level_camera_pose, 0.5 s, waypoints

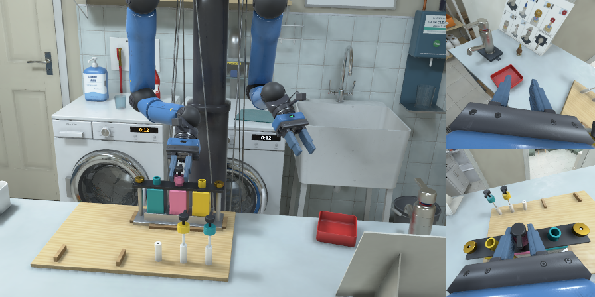R -110 538 1202, -6 54 -84, -100 1 8, 30. L 254 466 1259, 38 57 -72, -88 1 -47, 39. Base. Camera 698, 1 35 94, 100 -3 0
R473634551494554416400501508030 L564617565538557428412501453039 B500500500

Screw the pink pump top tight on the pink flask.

R473634551494556417400502508046
